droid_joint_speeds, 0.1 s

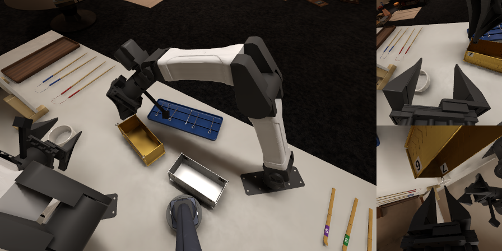R joints 52 30 80 28 59 -15, 321 159 906, -5 77 -64, -98 10 19, 24. L joints -60 -44 156 52 26 83, 264 312 950, 84 -34 -43, -51 -78 -37, 75. Camera -75 -1 1394, 55 -8 -83, -15 -99 0

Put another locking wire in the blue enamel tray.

[0.12, -0.01, 0.17, -0.32, -0.04, -0.63, 0.68, 0.00, 0.00, 0.00, 0.00, 0.00, 0.00, 0.00]
